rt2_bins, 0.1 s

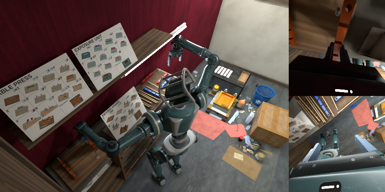R 372 -238 498, 0 0 -100, 0 -100 0, 110. L 292 642 162, 0 -1 -100, 31 -95 1, 19. Base. Camera -525 632 1430, 57 -36 -74, -54 -84 -1

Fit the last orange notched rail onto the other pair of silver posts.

0 128 128 128 128 128 128 0 127 132 126 130 128 128 255 128 128 128
